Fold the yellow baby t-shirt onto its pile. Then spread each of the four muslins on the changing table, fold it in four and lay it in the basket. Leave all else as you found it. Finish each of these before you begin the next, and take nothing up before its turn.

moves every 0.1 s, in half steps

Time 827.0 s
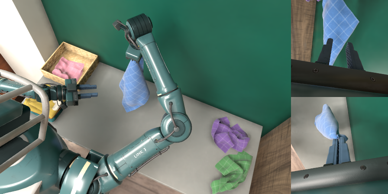C561 R505678392500596528538474589002e533661318 L460733386595521522478500597030e335729390

hold
hold
hold
hold
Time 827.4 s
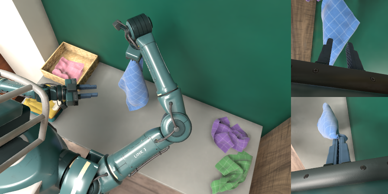C561 R505678392500596528538474589002e533661318 L460733386595521522478500597030e335729390

hold
hold
hold
hold
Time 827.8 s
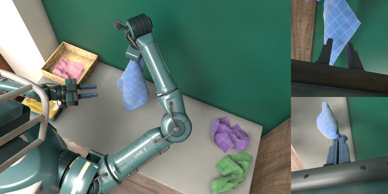C561 R505678392500596528538474589002e533661318 L460733386595521522478500597030e335729390

hold
hold
hold
hold
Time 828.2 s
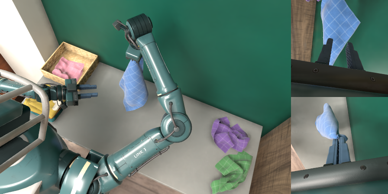C561 R505678392500596528538474589002e533661318 L460733386595521522478500597030e335729390

hold
hold
hold
hold
